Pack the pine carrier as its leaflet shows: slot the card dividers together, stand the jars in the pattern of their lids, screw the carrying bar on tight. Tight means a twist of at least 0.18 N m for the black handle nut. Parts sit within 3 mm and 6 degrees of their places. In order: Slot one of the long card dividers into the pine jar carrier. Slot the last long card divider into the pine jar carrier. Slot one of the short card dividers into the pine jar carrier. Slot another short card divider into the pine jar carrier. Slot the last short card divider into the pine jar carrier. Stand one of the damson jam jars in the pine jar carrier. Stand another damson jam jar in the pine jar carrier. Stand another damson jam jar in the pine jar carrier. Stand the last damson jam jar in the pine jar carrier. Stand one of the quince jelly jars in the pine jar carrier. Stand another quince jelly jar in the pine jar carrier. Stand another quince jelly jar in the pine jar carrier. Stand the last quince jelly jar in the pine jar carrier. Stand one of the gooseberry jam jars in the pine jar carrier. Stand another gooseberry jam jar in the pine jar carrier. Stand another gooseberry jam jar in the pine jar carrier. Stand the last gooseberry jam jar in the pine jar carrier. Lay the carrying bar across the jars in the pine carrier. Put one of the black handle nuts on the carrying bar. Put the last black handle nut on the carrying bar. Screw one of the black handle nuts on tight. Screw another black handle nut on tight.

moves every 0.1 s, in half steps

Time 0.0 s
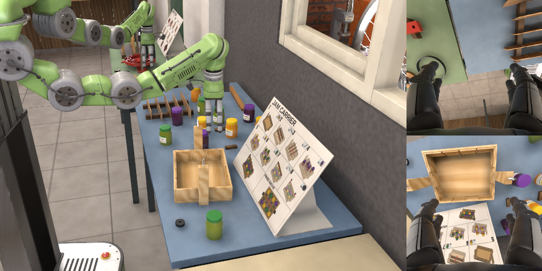C529 R505655559500600500497500600126t518426647i518574647m482574647r482426647e436617533 L426665749500600500504500400126t518574647i518426647m482426647r482574647e395615679

R497498497 L497496495
R497492497 L497492495
R497478497e501480502 L497478497e502478500
R497462497e501464502 L497460497e501460502
R497450497e501452502 L497446497e501452502
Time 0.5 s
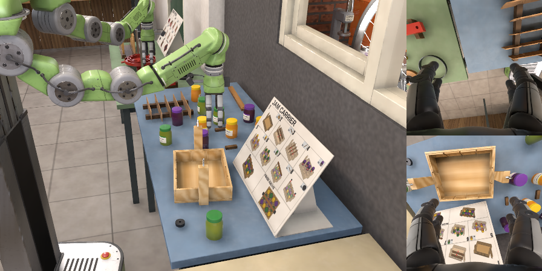C529 R506649559500600500497500600126t518426647i518574647m482574647r482426647e437613533 L426659749500600500504500400126t518574647i518426647m482426647r482574647e395611679

R495454497e501456502 L497452495e502456500
R495458497e501460502 L497458495e502458500
R497462497e501462502 L497462495e502458500
R499464498e501464502 L497464495e502460500
R497472497e501470502 L497474495e500464498
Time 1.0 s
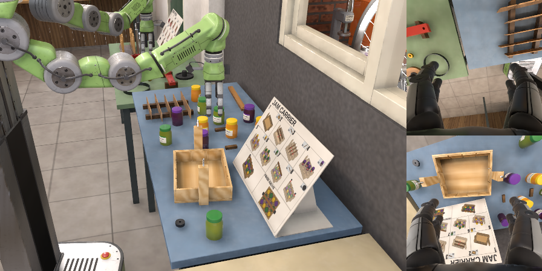C529 R505639559500600500497500600126t518426647i518574647m482574647r482426647e437602533 L426649749500600500504500400126t518574647i518426647m482426647r482574647e395601679

hold
hold
R497500497
L499494498
hold
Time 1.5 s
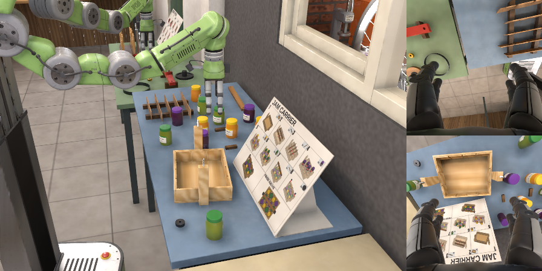C529 R505638559500600500497500600126t518426647i518574647m482574647r482426647e436601533 L426648749500600500504500400126t518574647i518426647m482426647r482574647e395599679

R493500488t500504500i500496500m500496500r500504500 L497488495t500495500i500505500m500505500r500495500
R480502466t500510500i500490500m500490500r500510500e484506483 L498472491500500498500t500490500i500510500m500510500r500490500e501496502
R467504442t500512500i500489500m500489500r500511500e467508467 L500462485501500496500t500488500i500512500m500512500r500488500e502498500
R454506420t500510500i500489500m500489500r500511500e453508455 L499470481501502496500t500490500i500511500m500511500r500489500e500510494
R449508407t500507500i500489500m500489500r500511500e445504449 L500486475501508496500t500493500i500511500m500511500r500489500e499522489
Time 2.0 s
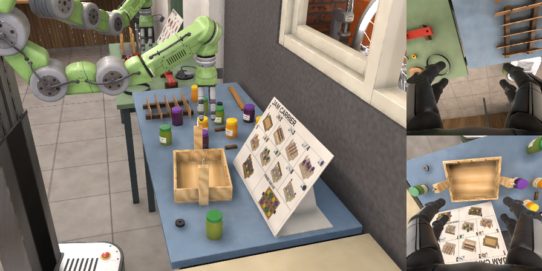C529 R498640546501600500496500600104t518440647i518560647m482560647r482440647e429603527 L426643747502600501502501400103t518560647i518440647m482440647r482560647e395600678

R446512402t500505500i500489500m500489500r500511500e441500448 L501504469501516496500t500495500i500511500m500511500r500489500e500530485
R448510402t500505500i500489500m500489500r500511500 L504512466501524496500t500495500i500511500m500511500r500489500
R448512402t500506500i500489500m500489500r500511500 L508520459500530498500t500494500i500511500m500511500r500489500
R448512402t500507500i500490500m500490500r500510500 L510526453502534499500t500493500i500511500m500511500r500489500
R448510402t500508500i500496500m500496500r500504500 L511528449503536497500t500492500i500511500m500511500r500489500
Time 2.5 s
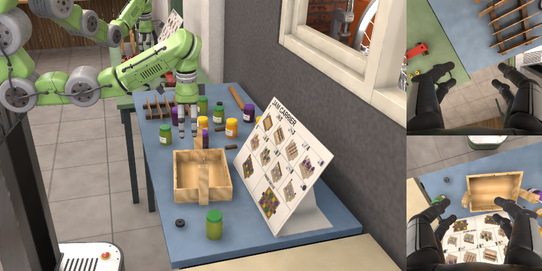C529 R484643521501600500496500600078t518450647i518544647m482544647r482456647e413606514 L429648737506600502476503403077t518550647i518457647m482457647r482543647e394611672

R448510402t500509500i500496500m500496500r500504500 L511532447503536497500t500491500i500512500m500512500r500488500
R448512402t500502500 L511534447503536497500t500491500i500512500m500512500r500488500
R446512402t500506500i500484498m500484498r500516498 L511538447502536499500t500491500i500512500m500512500r500488500
R446512404t500500499i500499500m500499500r500501500 L511540447502536499500t500490500i500512500m500513500r500487500
R448512404t500504500 L511540447503536497500t500488500i500506500m500506500r500494500
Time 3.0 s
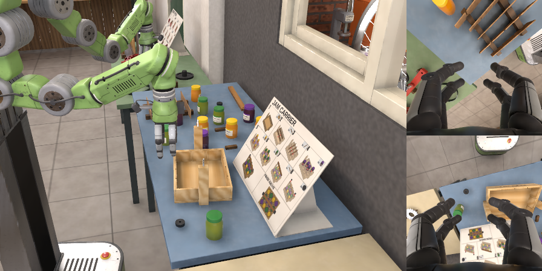C529 R470646495501600501497499600063t518457647i518536647m482536647r482464647e399609505 L432658723509600502445507417045t518535647i518475647m482475647r482525647e393624660

R448512402 L512540445503536497500t500488500i500506500m500505500r500495500
R446512402t500502500i500503500m500503500r500497500e470514478 L512540445503536497500t500491500i500502500
R446510402e486514488 L511540447505536497500t500495498i500511497m500511497r500489497e491532454
R446510402 L513540448505536497500t500498500i500501500m500501500r500499500
R446508402 L513538448505536497500t500497499i500504499m500503499r500497499
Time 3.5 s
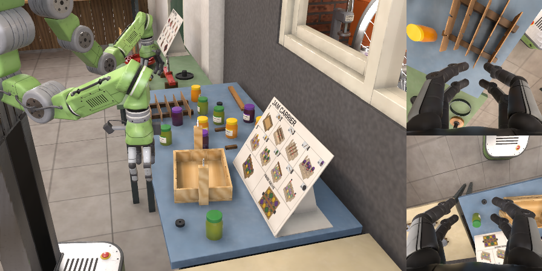C529 R456649470500600501496499600066t518459647i518541647m482541647r482459647e390612499 L436670709512599503421512440027t518524646i518481646m482481646r482518646e390634648

R444510403e484510480 L511542447504536499500t500491498i500509497m500509497r500491497
R446504404 L511542449505536497500t500498500i500497500m500497500r500503500
R445506406 L510542451505536497500i500495501m500495501r500505501
R445504406 L509538455507534498500
R445504406 L508538459505528497500m500497501
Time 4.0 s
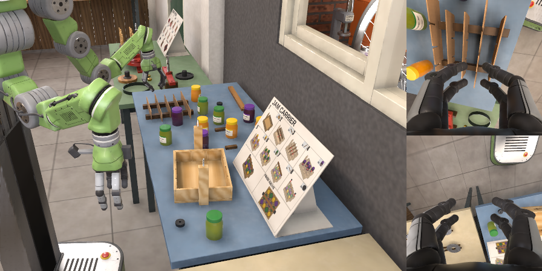C529 R441650445500600501496499600066t518459647i518541647m482541647r482459647e386613493 L439681696515599504406515470026t518522646i518480646m482479646r482521646e386642636

R446502404 L507538465503518497500
R445502406 L505538472503510497500
R445502408 L503540480
R450500419 L501536488
R460500436498500500500 L500520494
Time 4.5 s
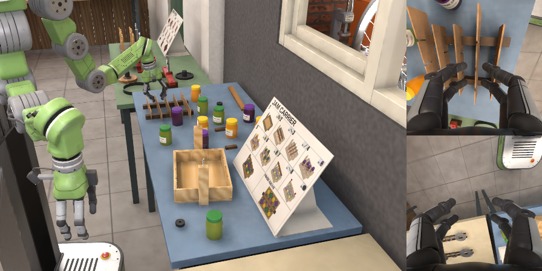C529 R427651421500600501496499600066t518459647i518541647m482541647r482459647e386611483 L441691691517599504404517476027t518522646i518479646m482479646r482521646e383645630

R473500458
R486498480
hold
hold
hold
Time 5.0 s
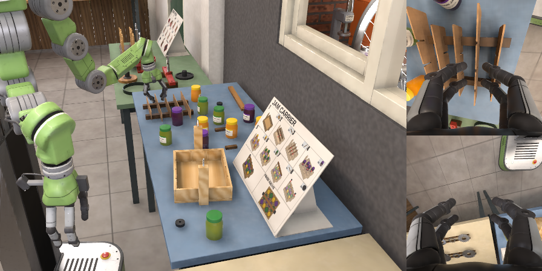C529 R425651418500600500496500600066t518459647i518541647m482541647r482459647e386610480 L441691691517598504404517476027t518522646i518479646m482479646r482521646e383645629

hold
R498500500
hold
L496498501
hold
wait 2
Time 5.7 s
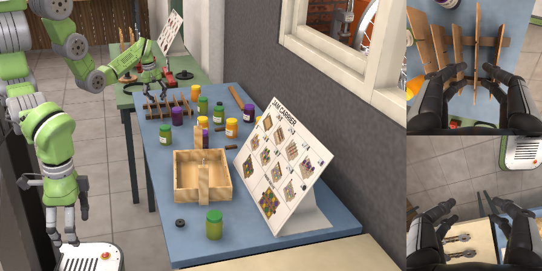C529 R425651418500600500496500600066t518459647i518541647m482541647r482459647e386611480 L440691691517598504405517476027t518522646i518479646m482479646r482521646e382645629

L500514500t500496500i500503500m500504500r500496500
L500528500i500504500
L500534500t500496500m500505500r500496500
L498530501t500496500i500504500m500505500r500496500
L498518501t500496500i500504500m500505500r500496500
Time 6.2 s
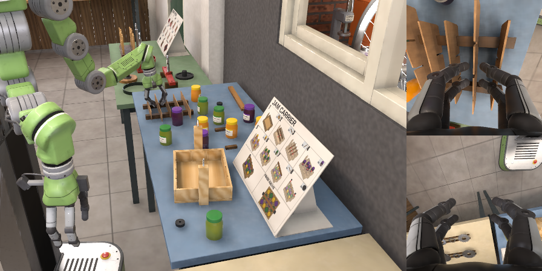C529 R425651418500600500496500600066t518459647i518541647m482541647r482459647e386611480 L440698691517599504404517476016t518516646i518484646m482484646r482516646e382646629

L498508500t500496500i500504500m500505500r500496500
Lt500496500i500504500m500505500r500496500
Lt500496500i500504500m500505500r500496500
Lt500496500i500504500m500505500r500496500
Lt500496500i500504500m500505500r500496500
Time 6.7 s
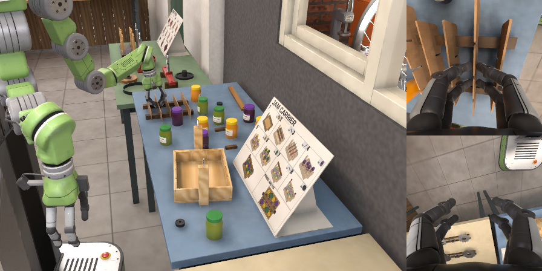C529 R425651418500600500496500600066t518459647i518541647m482541647r482459647e386611480 L441699691517598504405517476004t518510646i518489646m482491647r482511646e382646629

Lt500496500i500504500m500505500r500496500
Lt500500501i500504500m500501500r500496500
Lt500501500i500504500r500501500
Lt500494497i500507497m500510496r500492497
L498494500t500483491i500521488m500524487r500478488
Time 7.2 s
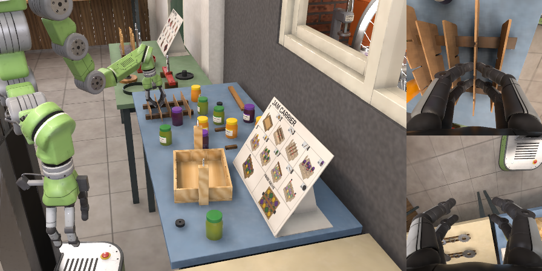C529 R425651418500600500496500600066t518459647i518541647m482541647r482459647e386611480 L440699691517598504404517476000t518508646i518493646m482494647r482509647e382646629

L498488500t500474485i500532478m500535476r500465477
L500478502t500473483i500534476m500537473r500463474
L500470502t500474484r500465475
L500470500r500465476
L498476500t500475485
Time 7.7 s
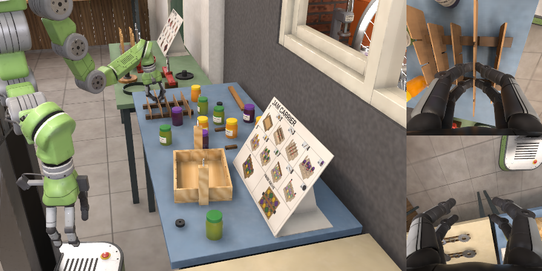C529 R425651418500600500496500600066t518459647i518541647m482541647r482459647e386611480 L441693691517598504405518476000t518506645i518494645m482494646r482507645e382645629

L498486500
hold
hold
L499476496
L500454490502500500500
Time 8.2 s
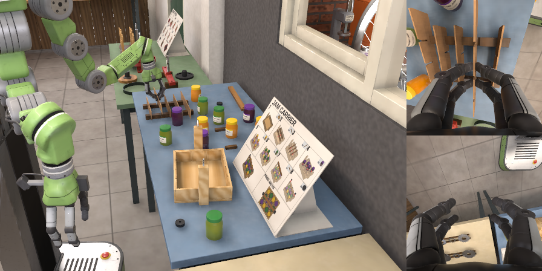C529 R425651418500600500496500600066t518459647i518541647m482541647r482459647e386611480 L441688690517598505405518476000t518506645i518494645m482494646r482507645e383645630

L502456482504504501500
L504470474502508500500
L506480467502516500500
L507482463504526501500
L509484455502532500500
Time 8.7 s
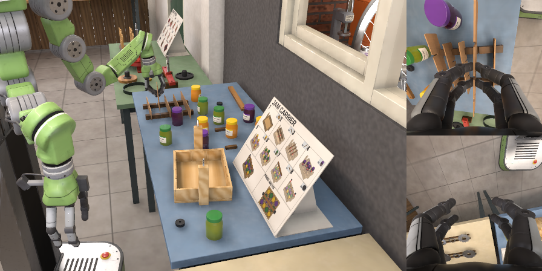C529 R425651418500600500496500600066t518459647i518541647m482541647r482459647e386611480 L442681682517598505402518491000t518506645i518494645m482494646r482507645e382646626

L509486449501536502500
L509486447501538502500
L511488447501538502500
L511490447501536502500
L512490445501536502500
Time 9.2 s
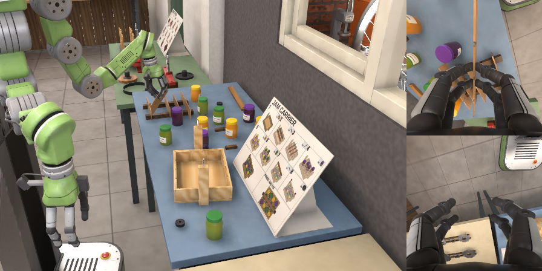C529 R425651417500600500496500600066t518459647i518541647m482541647r482459647e386611480 L446678667516599502404515525000t518506645i518494645m482494646r482507645e381647621

L512490443501538502500
L510492443501538502500
L510492443501536502500
R496498501 L512492443501536502500
L512492443503538503500
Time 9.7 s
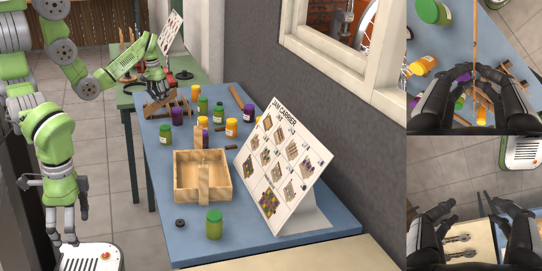C529 R425651417500600500496500600066t518459647i518541647m482541647r482459647e386611480 L449676652514599500419512557000t518506645i518494645m482494646r482507645e380647617

L512494445503538505500
L512494445501536504500
L512492443501536504500
L510492443501536504500
L510492443501538504500
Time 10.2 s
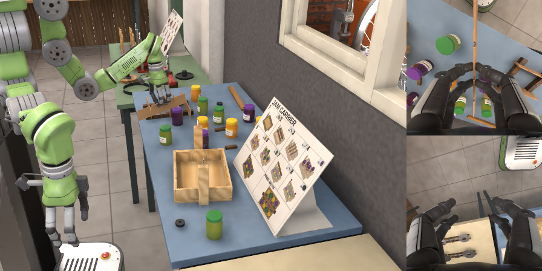C529 R425651417500600500496500600066t518459647i518541647m482541647r482459647e386611480 L452674636509600498443507582000t518506645i518494645m482495646r482507645e381645614

L512492445501538504500
L512492445503536505500
L512492445503536505500
L511492447501536504500
L509492449501536504500
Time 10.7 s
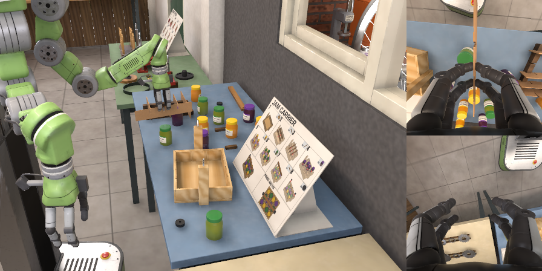C529 R425651417500600500496500600066t518459647i518541647m482541647r482459647e386611480 L456672621503600499474502596000t518506645i518494645m482495646r482507645e383640610

L506494450501536504500
L504494460501530504500
L502494466501522504500
L501492465501514502500
L499492463
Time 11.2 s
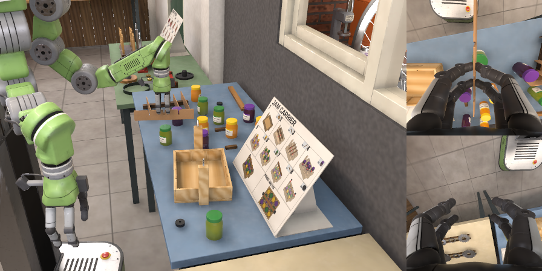C529 R425651417500600500496500600066t518459647i518541647m482541647r482459647e386611480 L457670609500600501495499600000t518506645i518494645m482495646r482507645e385636608

L498494477
hold
hold
L498500501498500500500i500535475m500536474
hold
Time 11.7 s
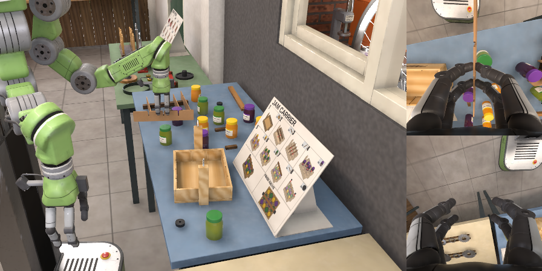C529 R425651417500600500496500600066t518459647i518541647m482541647r482459647e386611480 L456670607500600500495500600000t518506645i518494645m482495646r482507645e385635607

B501500501
B508498509
B520496524
B533494539
B541493548
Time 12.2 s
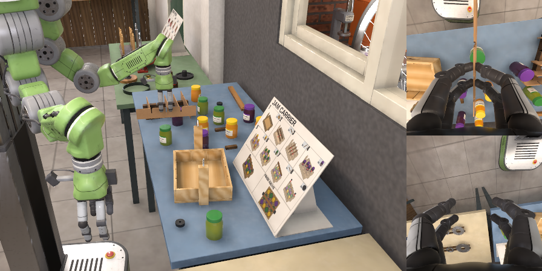C529 R445650423501600500488500599066t518459647i518541647m482541647r482459647e398611481 L460669614501600500487500599000t518506645i518494645m482495646r482507645e389635608

R516504503 B543492550
B538493545
L494498504 B529495534
B515497518
hold
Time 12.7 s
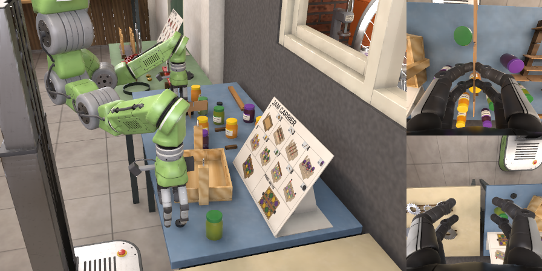C529 R479651435499600500476500597066t518459647i518541647m482541647r482459647e426610488 L471671627499600499475500597000t518506645i518494645m482495646r482507645e399635612

hold
hold
hold
hold
hold
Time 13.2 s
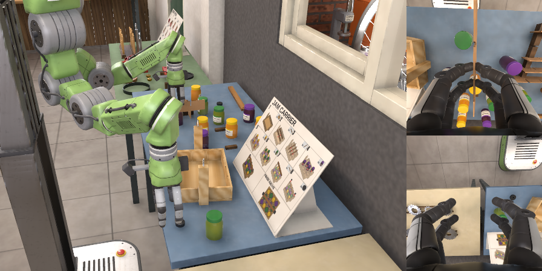C529 R477651434500600500476500597066t518459647i518541647m482541647r482459647e426611487 L469670626500600500475500597000t518506645i518494645m482495646r482507645e399635612

hold
hold
hold
L513498482
Re503502499 L536500466499502502500e531488495
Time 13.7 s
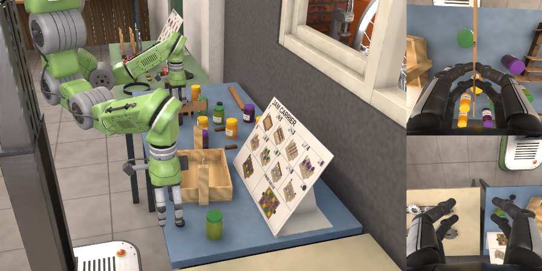C529 R476651434500600500476500597066t518459647i518541647m482541647r482459647e426611487 L471670624500600500475500597000t518506645i518494645m482495646r482507645e400635612

L542500463499508502500
L537500465500516500500
L535500464500526500500
L536496462498534499500
L538498458498538499500
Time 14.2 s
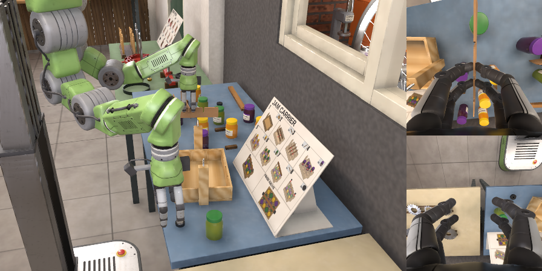C529 R477651434500600500476500597066t518459647i518541647m482541647r482459647e426611487 L482670613498600500497500600000t518506645i518494645m482495646r482507645e409632610

L541498457498538499500
L542498458498538499500
L542498458498538499500
L542498458497538501500
L540498459498536499500
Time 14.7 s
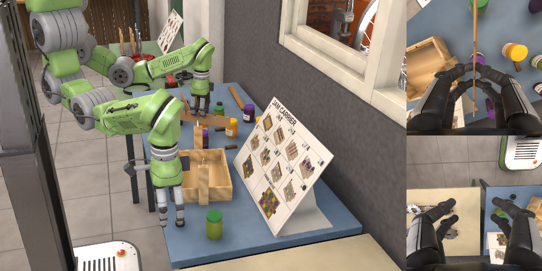C529 R477651434500600500476500597066t518459647i518541647m482541647r482459647e426611487 L494670601496600499532502595000t518506645i518494645m482495646r482507645e421628606

L538498458498536499500
L536498457498538499500
L535498455498538499500
L532500453496538498500
L527502453496538498500
